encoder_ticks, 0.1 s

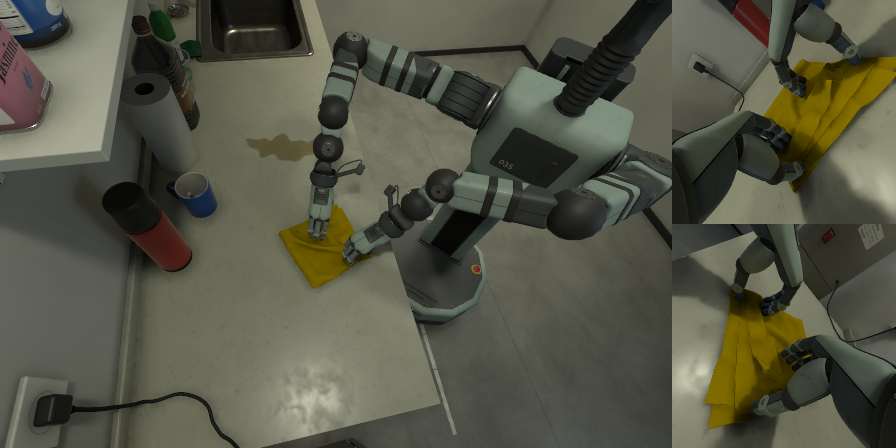R joints 130 82 51 114 51 -1 -84, 466 -349 19, 2 -1 -100, 90 43 2, 68, tips 14 -2 105, 18 79 105, 3 78 105, -11 74 102. L joints 107 -22 73 71 53 17 -27, 481 -237 16, 9 -6 -99, -84 53 -11, 31, tips 12 -18 104, 17 -61 106, 3 -61 105, -11 -61 102. Torso joints 695. Camera 822 -136 755, -44 -22 -87, -55 83 7
3526,2982,2630,3341,2626,2042,1089,68,14,-2,105,18,79,105,3,78,105,-11,74,102,3261,1799,2877,2853,2650,2237,1736,31,12,-18,104,17,-61,106,3,-61,105,-11,-61,102,695

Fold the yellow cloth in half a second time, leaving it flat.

3553,2995,2645,3355,2661,2039,1108,55,13,11,106,18,72,106,3,75,105,-11,74,102,3260,1800,2877,2855,2649,2239,1737,31,14,-18,104,17,-61,106,3,-61,105,-11,-62,102,695
